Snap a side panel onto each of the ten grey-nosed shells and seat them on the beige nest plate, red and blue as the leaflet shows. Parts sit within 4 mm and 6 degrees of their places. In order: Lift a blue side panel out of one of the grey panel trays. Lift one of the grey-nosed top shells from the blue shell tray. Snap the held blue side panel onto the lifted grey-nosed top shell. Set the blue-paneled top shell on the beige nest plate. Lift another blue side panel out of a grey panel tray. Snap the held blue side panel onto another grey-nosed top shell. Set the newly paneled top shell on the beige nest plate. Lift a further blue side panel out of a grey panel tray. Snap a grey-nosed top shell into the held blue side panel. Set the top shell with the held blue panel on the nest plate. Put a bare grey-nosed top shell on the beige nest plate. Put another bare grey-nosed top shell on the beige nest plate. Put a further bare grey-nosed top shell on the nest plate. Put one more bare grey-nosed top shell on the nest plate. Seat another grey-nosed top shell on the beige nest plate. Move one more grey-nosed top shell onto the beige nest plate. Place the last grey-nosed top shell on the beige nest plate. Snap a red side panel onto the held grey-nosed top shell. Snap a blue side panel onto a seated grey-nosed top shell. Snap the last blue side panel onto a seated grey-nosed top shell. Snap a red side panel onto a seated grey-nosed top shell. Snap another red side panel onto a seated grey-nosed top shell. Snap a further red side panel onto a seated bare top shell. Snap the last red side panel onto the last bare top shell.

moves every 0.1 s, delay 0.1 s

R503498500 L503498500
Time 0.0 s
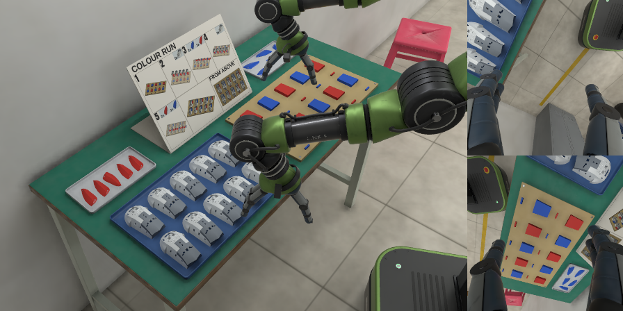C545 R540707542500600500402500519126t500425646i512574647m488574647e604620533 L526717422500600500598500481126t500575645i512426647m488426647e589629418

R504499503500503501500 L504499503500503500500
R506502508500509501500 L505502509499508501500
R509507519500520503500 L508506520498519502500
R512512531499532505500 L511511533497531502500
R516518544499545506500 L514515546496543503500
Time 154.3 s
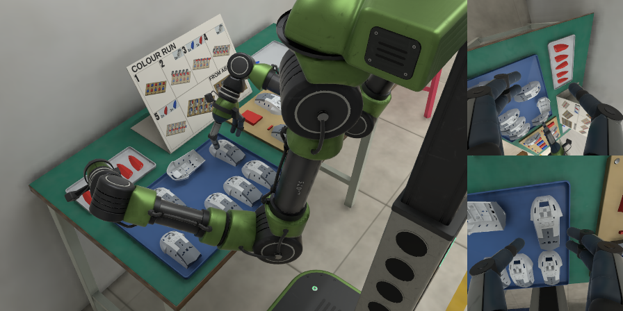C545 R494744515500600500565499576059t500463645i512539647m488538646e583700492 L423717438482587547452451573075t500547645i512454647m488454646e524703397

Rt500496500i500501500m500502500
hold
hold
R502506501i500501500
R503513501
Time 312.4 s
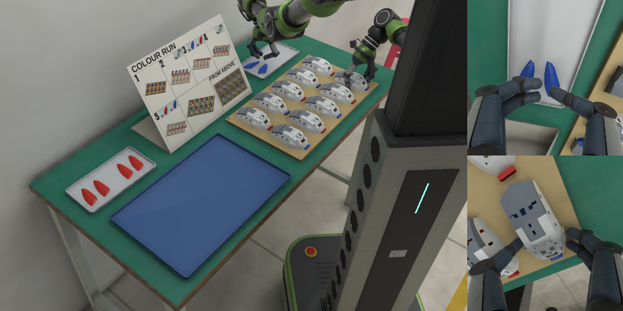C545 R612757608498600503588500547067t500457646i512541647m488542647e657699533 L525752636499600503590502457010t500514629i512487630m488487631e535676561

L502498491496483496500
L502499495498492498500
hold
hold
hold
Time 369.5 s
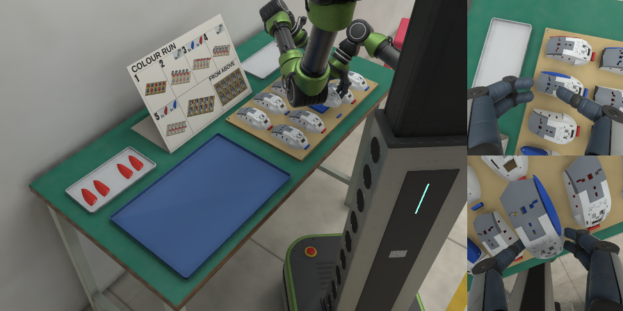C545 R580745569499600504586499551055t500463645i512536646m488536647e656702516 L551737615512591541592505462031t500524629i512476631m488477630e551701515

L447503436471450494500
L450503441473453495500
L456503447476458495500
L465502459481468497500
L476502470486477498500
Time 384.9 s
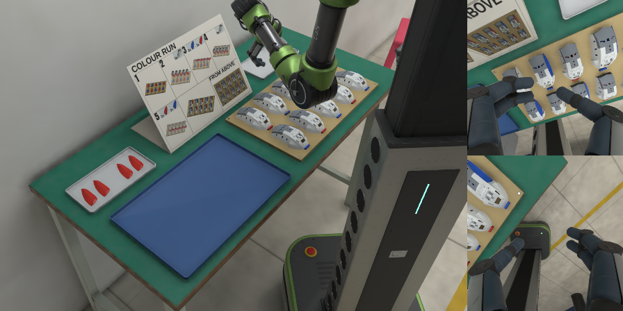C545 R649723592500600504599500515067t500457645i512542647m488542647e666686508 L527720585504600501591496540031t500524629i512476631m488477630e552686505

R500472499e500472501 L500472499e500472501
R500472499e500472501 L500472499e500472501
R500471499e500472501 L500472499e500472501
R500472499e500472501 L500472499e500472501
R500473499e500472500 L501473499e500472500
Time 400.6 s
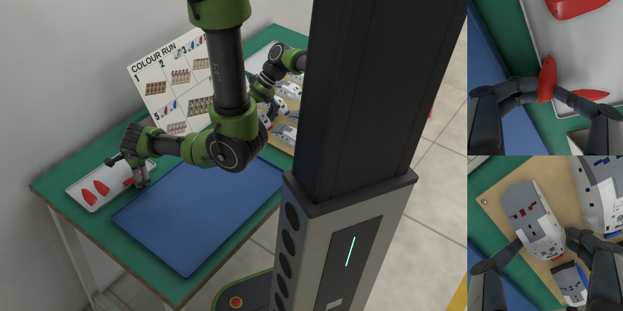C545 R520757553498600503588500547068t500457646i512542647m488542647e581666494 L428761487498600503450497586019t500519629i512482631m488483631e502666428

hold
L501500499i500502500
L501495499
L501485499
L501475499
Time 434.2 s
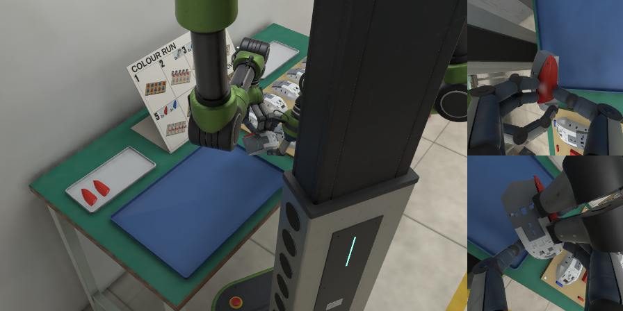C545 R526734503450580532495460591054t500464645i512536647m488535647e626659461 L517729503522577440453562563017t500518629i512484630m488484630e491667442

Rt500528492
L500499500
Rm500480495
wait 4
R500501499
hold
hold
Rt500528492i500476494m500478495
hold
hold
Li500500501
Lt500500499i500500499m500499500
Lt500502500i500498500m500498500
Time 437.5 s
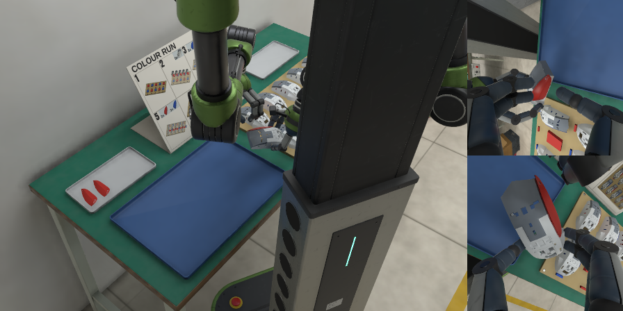C545 R532736511460586531508469595054t500464645i512536647m488535647e618660456 L508724511537578449431560541030t500524629i512477630m488477630e490667446

R529506539486525491500 L462514505498445511500
R529506539486526491500 L462515505498444511500
R530507539486526491500 L463516505498443511500
R531507539486526491500 L464516505498443511500
R532508538486526492500 L465516504498443511500
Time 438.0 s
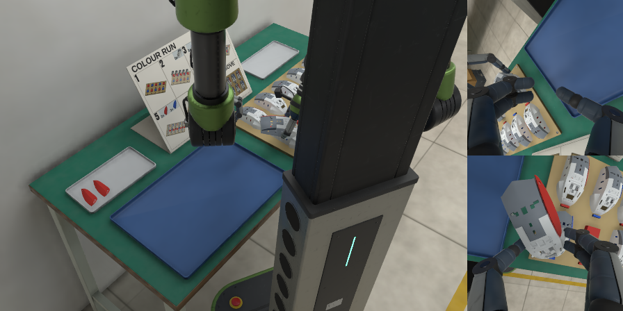C545 R543739526480595524538485591054t500464645i512536647m488535646e603664458 L494730514553583482416549478030t500524629i512477630m488477630e488668442

R533508537487527494500 L465515505498444511500
R534509536487528495500 L465515505498444511500
R535509535488529496500 L466515505498444511500
R534509533489528497500 L466515505498443511500
R532509531490526497500 L466515505498443511500
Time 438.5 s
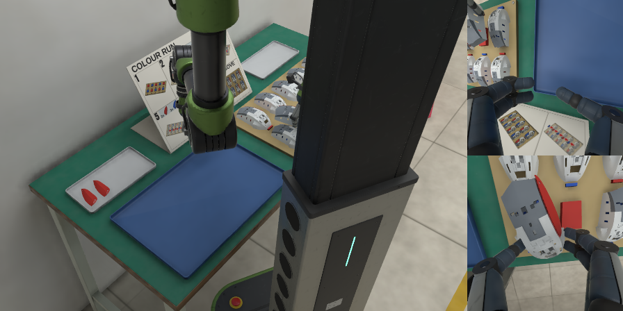C545 R556743541494599511568496573054t500464645i512536647m488535646e594667468 L480736517541590517449538423030t500524629i512477630m488477630e489668439

R527507525491522497500 L465515504498443510500
R521505519493517498500 L464515501497443508500
R514503512496511498500 L461514494496442505500
L457512486494442502500
L452510477494442498500
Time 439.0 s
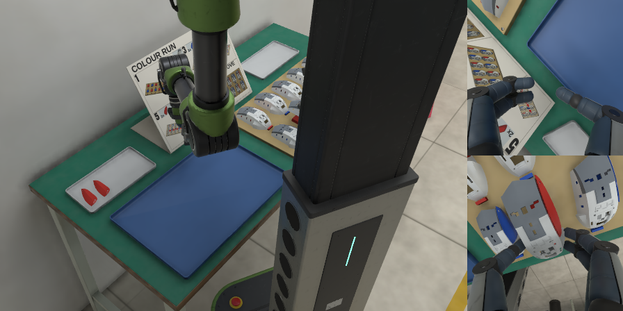C545 R565745549498600501584501554054t500464645i512536647m488535646e591668476 L465742518510594533515531406030t500524629i512477630m488477630e489668438

L448509469493442494500
L446509464493441491500
L445508462493441490500
L444508461493441490500
L444508461493441490500
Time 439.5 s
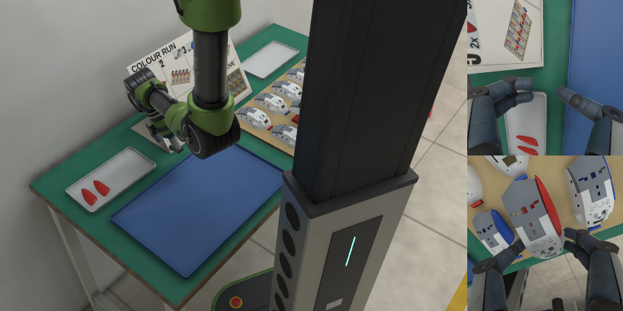C545 R565745550499600501585500553054t500464645i512536647m488535646e591668476 L444746506495597525580519443030t500524629i512477630m488477630e487668439

L443508461493441490500
Rt500527493i500477495m500479495 L443508461493441489500
L443508461493441489500
L443508460493441489500
L446507462493444490500
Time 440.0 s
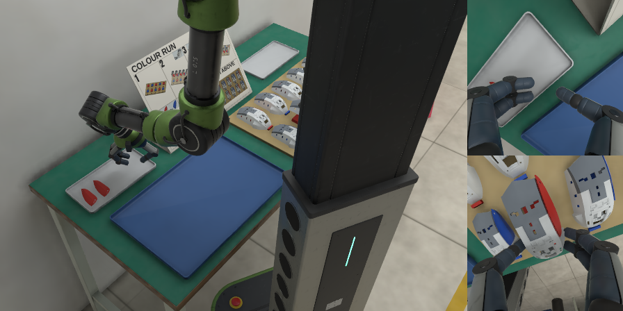C545 R565745550499600501585500553054t500464645i512536647m488535646e591668476 L422750491495599512598503518030t500524629i512477630m488477630e478667442

L450506465494449491500
L459505471495458493500
L470503478496468495500
L481502486497479497500
hold
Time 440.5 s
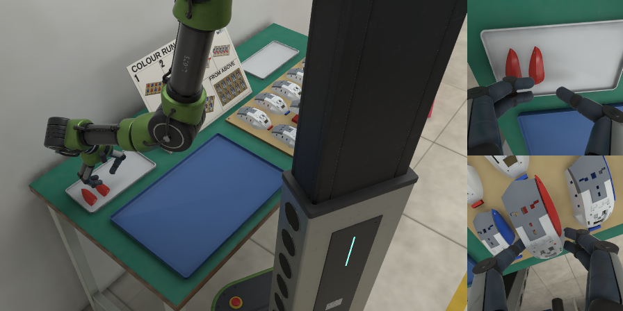C545 R565745550499600501585500553054t500464645i512536647m488535646e591668476 L405752478502600504571496571030t500524629i512477630m488477630e469665442

hold
hold
L500499499
hold
hold
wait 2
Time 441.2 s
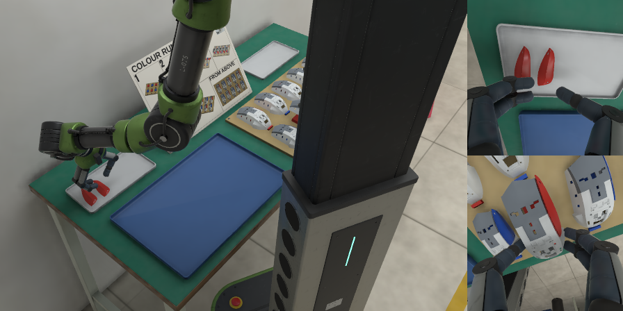C545 R565745550499600501585500553054t500464645i512536647m488535646e591668476 L404752477503600503566496575030t500524629i512477630m488477630e468665442

hold
R501499500 L502499500
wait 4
R501503500 L501504499t500495500i500505500m500505500
R501506500 L501510499
R501512500500500501500 L501519500m500505500
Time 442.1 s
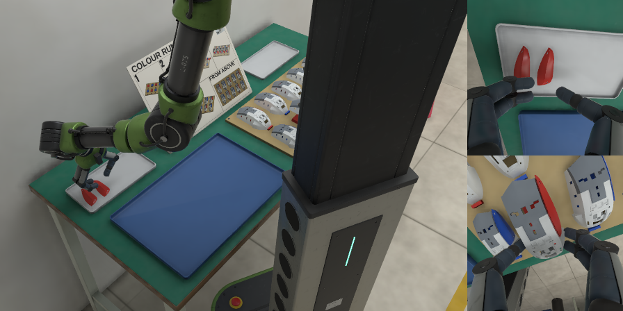C545 R565746550499600501585500553054t500464645i512536647m488535646e591668476 L404753477503600503566496575026t500522629i512479630m488478630e468665442

R501517500 L502525500501500500500i500501500m500502500
R501522500 L502525500t500498500i500501500m500501500
R501523500501500501500 L502521500t500498500i500503500m500503500
R501520499 L501515499i500501500m500501500
R501516499 L501510500i500502500m500502500
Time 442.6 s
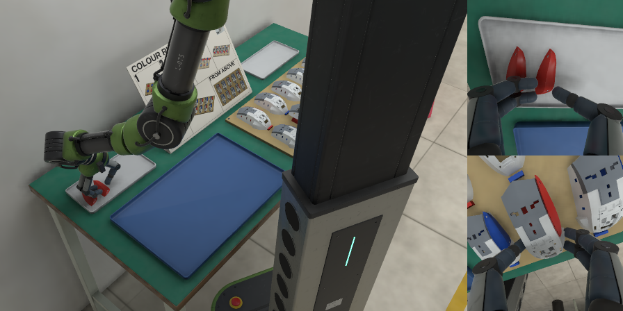C545 R565753550498600501585501553054t500464645i512536647m488535646e591668478 L404762477503600504566495575018t500518629i512483630m488483630e463664443

R501511499 L502505500t500498500
R501507499 L505502501t500501500i500499500m500500501
L508502503t500498499i500501500m500501499
L511502504t500500501i500501501m500500501
R500500500 L511502505m500500501
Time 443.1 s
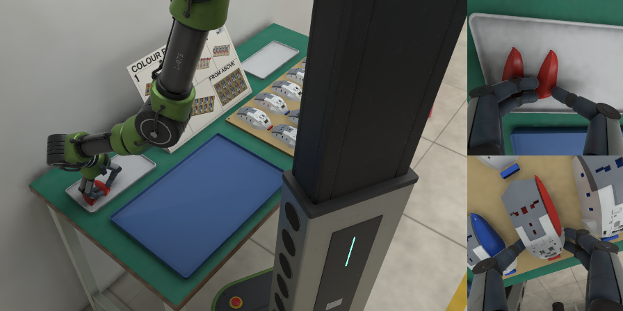C545 R565757550498600502585501553054t500464645i512536647m488535646e591668479 L405763478502600503566496575016t500517629i512483630m488484630e464664444

L510501504t500499500m500501500
Li500501500
L505502501
Lt500498499m500502500
hold
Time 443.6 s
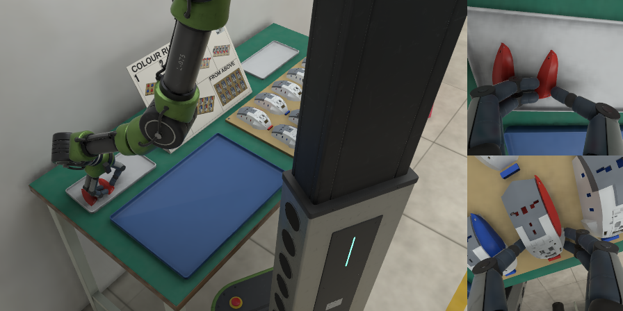C545 R565757550498600502585501553054t500464645i512536647m488535646e591668479 L407763480502600504566496575015t500516629i512484630m488485629e466664443

hold
Rt500514497i500488498m500489498 L503501499t500499500m500500501
Rt500499500i500499500m500499500 L503500500t500503500i500498500m500497501
Rt500499500i500501500m500501500 L502498500500501500500t500506501i500495501m500495501
Rt500498500i500503500m500503500 L500496500500503500500t500507501m500494501
R501496499t500497500i500504500m500504500 L498496501500505500500i500495501m500494502
R501491499t500495500i500505500m500505500 L497497501500506500500i500498500m500497500
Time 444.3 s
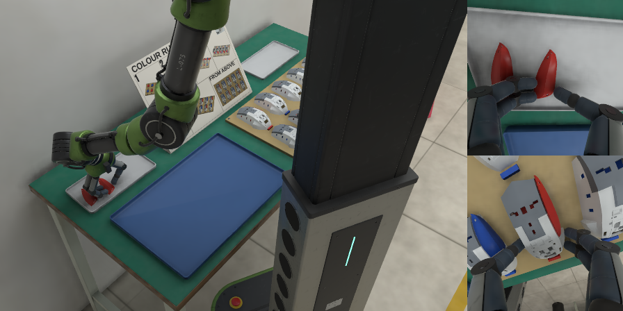C545 R565757550498600502585501553060t500461645i512539647m488538646e591668479 L407763480503600504568496573025t500522629i512479631m488480630e466664444

R501481500i500503500 L497500501500506500500m500499500
R500472502 L498503501
R497466511 L498505501500503500500
R494465522500501500500 L500505500
R489472539
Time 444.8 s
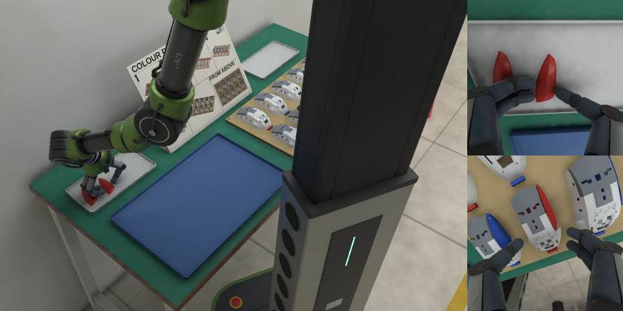C545 R564747553498600502585501553067t500457645i512542647m488542646e591668479 L406763480503600503572496569027t500523629i512479630m488479630e462663445

R485481554500501500500
R481491568500501500500
R479497575
R479499573501501500500 Lm500499501
R481500566 Lt500500501i500499501
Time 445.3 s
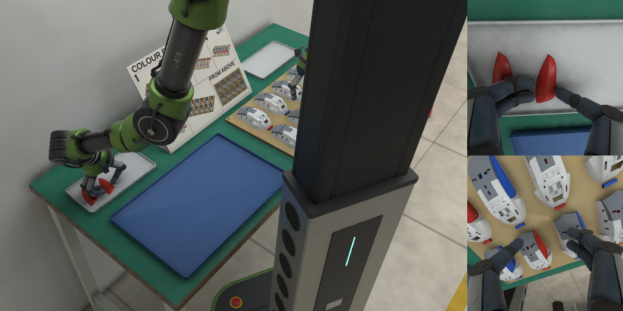C545 R557743577498600502585501552067t500457645i512542647m488542646e587665503 L406764480503600503572496569027t500523629i512479630m488479630e462663445

R486499551
R490499536501501500500
R494499520
R497499509
Lm500499501
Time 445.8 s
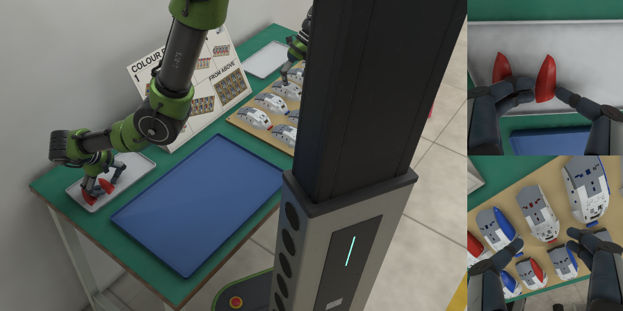C545 R552743592498600502586500551067t500457645i512542647m488542646e584659519 L406763480503600503572496569027t500522629i512479630m488479630e462663445

hold
Lm500499502
Li500499502
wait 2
R500503499 Lt500495500i500505500m500505500
R500507499
R499514499 Lt500495500i500505500m500505500
R499519499 Lt500495500i500505500m500505500
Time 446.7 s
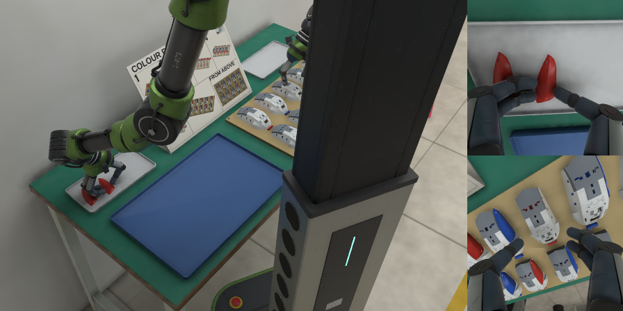C545 R552744592498600503586500551067t500457645i512542647m488542646e583659520 L406763480503600503572496569020t500519629i512482631m488482630e462663445

R499525499 Lt500499499i500501499m500501499
R500527498 L501502499t500498499
R500525499 L501498499i500501499m500501499
R500521499 L500492498
R500514499 L496488495
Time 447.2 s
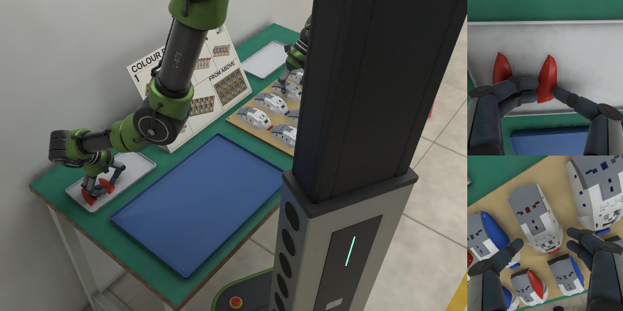C545 R552754592498600503586500551067t500457645i512542647m488542646e582656526 L406763480503600503572496569020t500519629i512482630m488482630e463664445

R501509499 L491485491
R501504499 L484488484
L477492479
L472497476
L470499475
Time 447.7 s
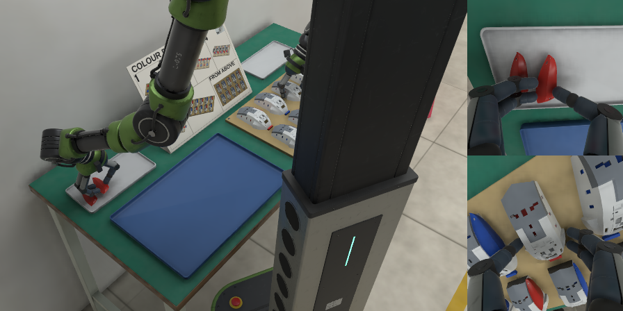C545 R552757592498600503586500551067t500457645i512542647m488542646e582654528 L401759476503600503572496569020t500519629i512482631m488482630e459663443

L470500474
L471500475
L476503479
L483505484
L490507490
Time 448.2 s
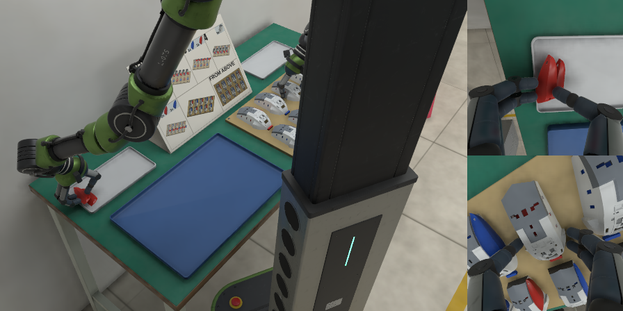C545 R552757592498600503586500551067t500457645i512542647m488542646e582654528 L390760466503600504572495569020t500519629i512482631m488482630e446657442

L496508495
L499506498
Li500502499
L501500499
L501495499
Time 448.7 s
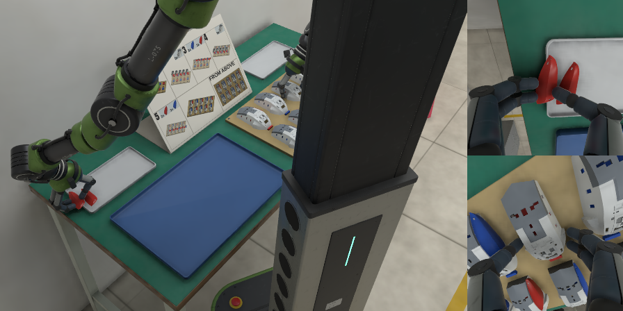C545 R552757592498600503586500551067t500457645i512542647m488542646e582654528 L388762465503600503572496569018t500518629i512483630m488483630e442655442

L501485500i500501500
L501475500
L502467500
L503465499
L503470499
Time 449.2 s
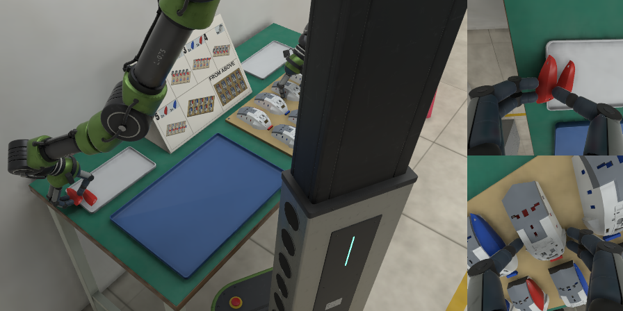C545 R552757592498600503586500551067t500457645i512542647m488542646e582654528 L388755465503600503572496569018t500518629i512483630m488483630e450659441

L502478499
L501487499
hold
hold
hold
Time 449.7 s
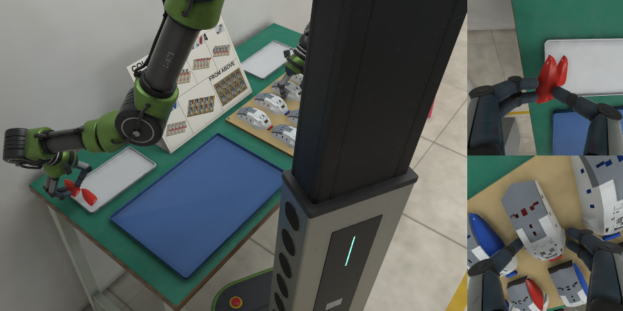C545 R552757592498600503586500551067t500457645i512542647m488542646e582654528 L388748465503600503572496569018t500518629i512483630m488483630e453660441

hold
Rt500505501i500496500m500496500 L505498503501504501500
Ri500495500m500495500 L510498507503510503500
Rt500505500i500495500m500495500 L519498515505521507500
Rt500505500i500495500m500495500 L527497521508531510500
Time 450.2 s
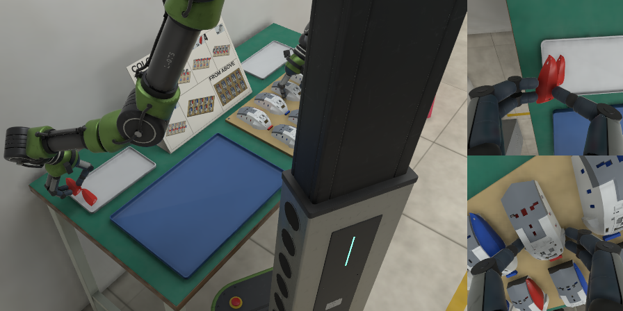C545 R552757592498600503586500551060t500461646i512538647m488538647e582654528 L390748467501600505578496563018t500518629i512483630m488483630e456662441

Rt500506499i500495499 L536496528510542513500
Rt500519496i500486498m500486498 L542496533512550515500
R501498499t500530491i500477495m500477495 L546496536513554517500
R501497499t500530491i500476495m500477495 L548496537514556517500
R501493499t500528492m500477495 L548495538514557517500
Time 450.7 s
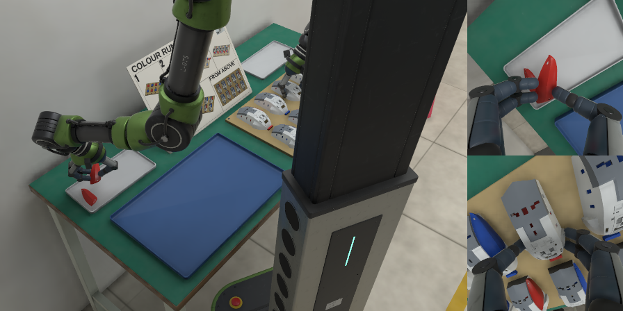C545 R552757592498600503586500551055t500464645i512537647m488536646e582654528 L405747480489597524599510504018t500518629i512483630m488483630e472666442

R501488499t500525493i500478495m500479495 L548495538514557517500
R500480499t500522495i500479496m500480496 L547496538514557517500
R500472498501500501500t500521495i500481496m500482496 L547496537514557517500
R497466495502498501500t500520496m500483497 L546496537514557518500
R493464491504494500500t500519496i500482497 L546496537514557518500
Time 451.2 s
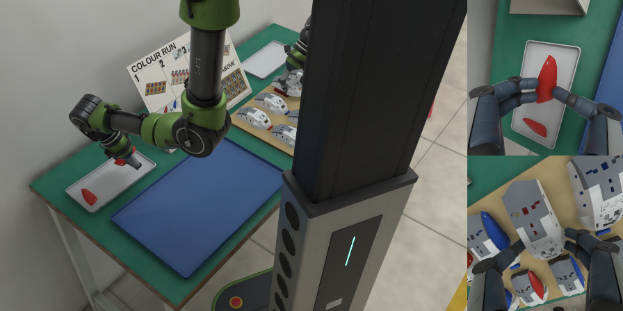C545 R552749592498600504586500551055t500464645i512537647m488536646e583658521 L422745496495588548571537439018t500518629i512483630m488483630e486668439

R486469483507489500500 L545495538514557517500
R480476476509484500500i500483497m500484497 L545493537513557515500
R475483470512480500500 L544490536513557512500
R471488467514476500500t500519496 L543487536511557509500
R469490464515475500500 L542483535510558506500
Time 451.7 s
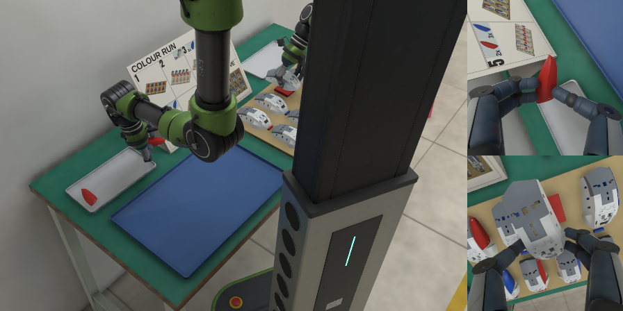C545 R544740583496599515573493567055t500464645i512537647m488536646e583664506 L440742511520580557503558418018t500518629i512483630m488483630e490668436

R469492463515474499500 L542480535508558504500
R469492463515474500500 L542477534507558503500
R469493463516474500500 L543477534507557502500
R469493463516474500500 L543476534506557502500
R469493463516474500500 L543476535506557501500
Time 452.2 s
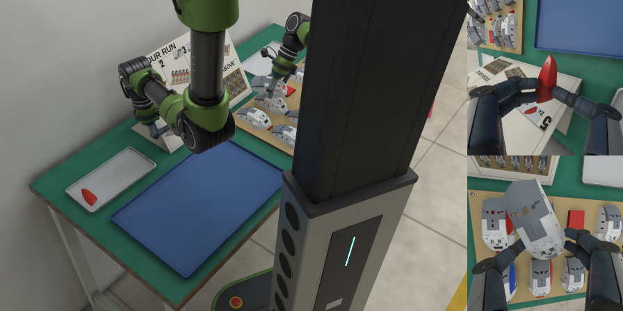C545 R532737570488593533546476585055t500464645i512537647m488536646e586667490 L457734525554577535444563446018t500518629i512483630m488483630e484667444

R469493463515473500500 L543476535506558502500
R469493464515473500500 L544476535506558502500
R470493464515473500500 L544476535507558502500
R470493464515474500500 L545476535506557501500
R472493466515476500500 L546475535506557501500
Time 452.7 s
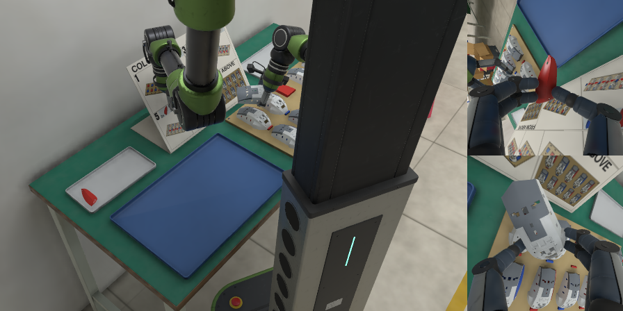C545 R519734556474585545514457589055t500464645i512537647m488536646e591668480 L473725538563577493423563506018t500518629i512483630m488483630e481664460

R475494469513478500500 L546475535506557502500
R480495476510483500500 L546476534506556502500
R486496483507487500500t500518497 L545479531506554502500
R492497490 L542487524506547501500
L537496515505539501500
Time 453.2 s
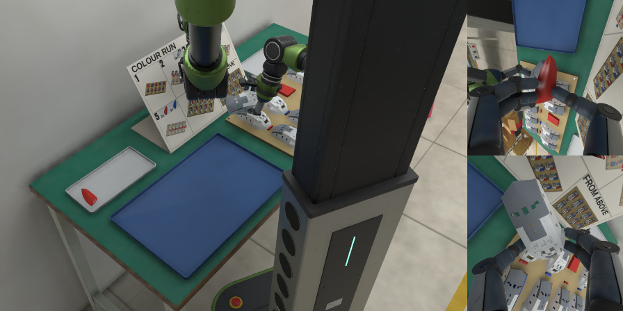C545 R512732547463579549494446584055t500464645i512537647m488536646e595668477 L490717551542581458448559561018t500518629i512483630m488483630e485658477

L529507504504527501500
L521514495502516500500
L514516491
L508514490
Rt500517496i500484497m500486497 L504509494501501500500
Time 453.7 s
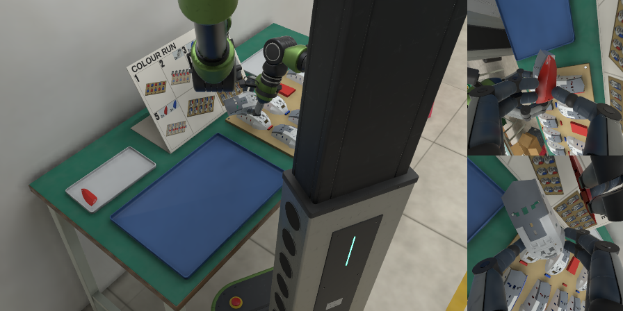C545 R512732547462579549494445583055t500464645i512537647m488536646e595668476 L498721551530582452464557574018t500518629i512483630m488483630e489658478

L502505496
Rt500517497
R500500499
hold
hold
hold
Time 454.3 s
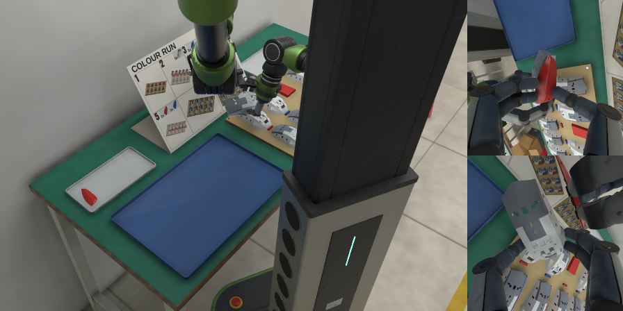C545 R511732547462579549494445583055t500464645i512537647m488536646e595668477 L499722550530582452464556574018t500518629i512483630m488483630e489658477

hold
R499499498
hold
L499499498
hold
R500499499
L500500499
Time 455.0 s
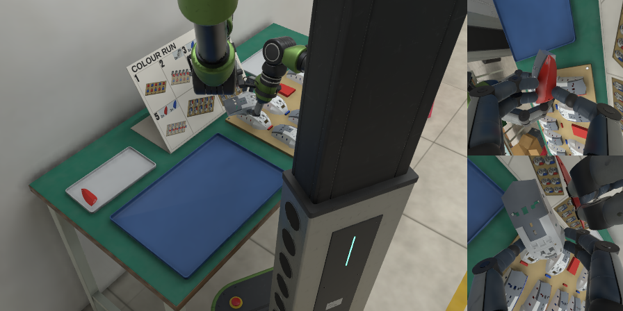C545 R511732547462579549494445583055t500464645i512537647m488536646e595668477 L499722550530582452464556574018t500518629i512483630m488483630e489659477

hold
Rt500521495i500482496m500483496
Rt500530491i500475494m500476494 L502502498
Rt500532490i500474493m500475494 L503506496
L505511493499500499500
Rt500531491 L506514491
L506513490
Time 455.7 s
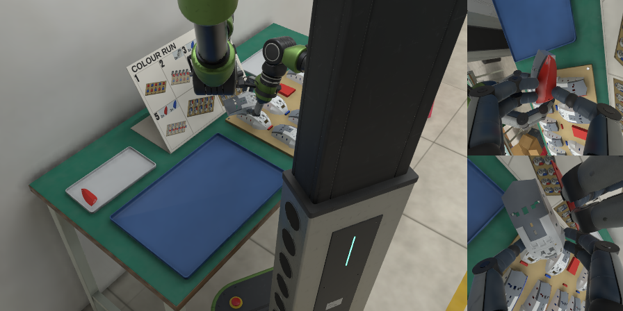C545 R511732547462579549494445583054t500464645i512536646m488536646e595668477 L500725549530582452464557574018t500518629i512483630m488483630e489659477

Rt500530491i500474494 L505512490500500499500
L504509491501499499500
L504508492
L503506493
Rt500529492i500476494m500477495
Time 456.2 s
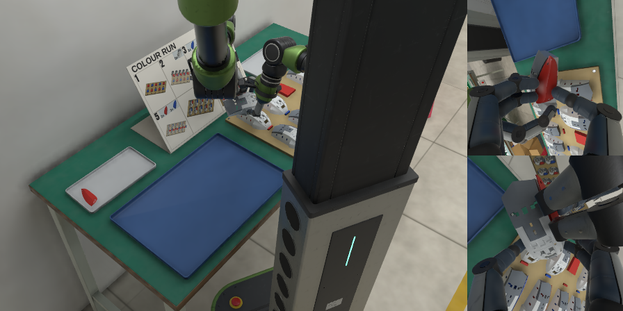C545 R511733546463579549493445584054t500464645i512536646m488535646e595667476 L501729546532582452465557574017t500518629i512483630m488483630e489660474

L501502497
L500499499499501500500
L499497501499501501500
L498496502499501502500
L499497502499501501500
